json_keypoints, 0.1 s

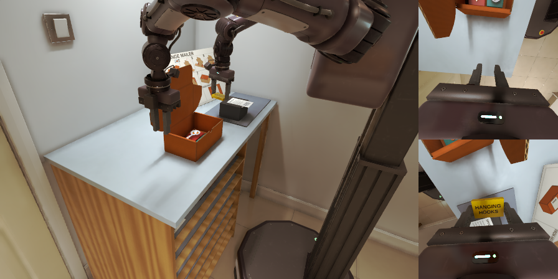R 516 -181 135, 0 0 -100, 97 -24 0, 68. L 484 292 181, 0 0 -100, -100 0 0, 28. Base. Camera 81 774 513, 39 -77 -51, -88 -47 4
{"right": {"points": [516.1, -180.6, 255.5, 473.5, -170.2, 135.4, 559.2, -191.2, 135.6]}, "left": {"points": [484.2, 292.2, 301.5, 459.5, 292.0, 181.6, 507.7, 292.0, 181.4]}, "base": [0.0, 0.0, 0.000]}

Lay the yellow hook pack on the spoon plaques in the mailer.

{"right": {"points": [506.8, -140.0, 255.8, 465.2, -138.0, 135.8, 548.7, -142.1, 135.8]}, "left": {"points": [484.3, 291.9, 301.9, 459.7, 291.7, 182.0, 507.8, 291.7, 181.8]}, "base": [0.0, 0.1, 0.000]}
